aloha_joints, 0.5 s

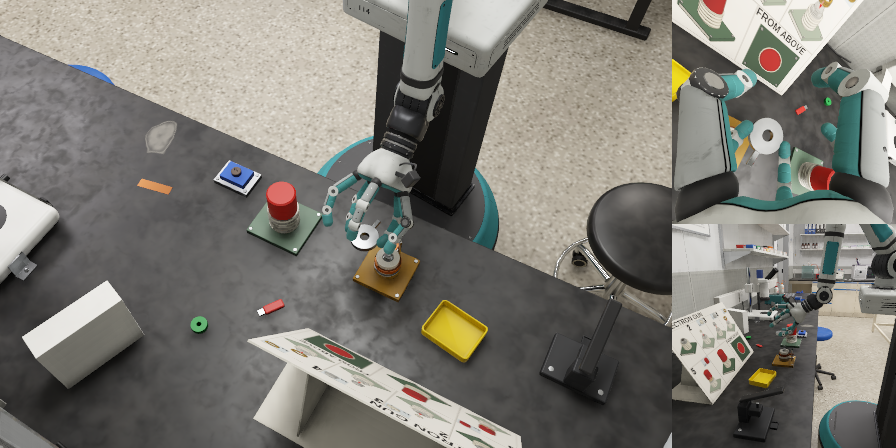R joints -33 34 140 27 -50 104, 522 201 175, 81 12 -57, -3 -97 -24, 101, tips 0 -61 147, 58 -19 146, 36 49 146, -32 45 147, -48 -17 147. Torso joints 728. Base. Camera 1033 536 1153, -43 -33 -84, -60 80 -1
[-0.583, 0.586, 2.451, 0.476, -0.871, 1.816, 0.64, 0.000, -0.061, 0.147, 0.058, -0.019, 0.146, 0.036, 0.049, 0.146, -0.032, 0.045, 0.147, -0.048, -0.017, 0.147, 0.728, 0.000, 0.000, 0.000]

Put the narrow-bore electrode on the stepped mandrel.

[-0.655, 0.673, 2.438, 0.395, -0.916, 1.868, 0.62, 0.000, -0.061, 0.147, 0.057, -0.019, 0.146, 0.036, 0.048, 0.146, -0.032, 0.039, 0.147, -0.045, -0.013, 0.147, 0.728, 0.000, 0.000, 0.000]
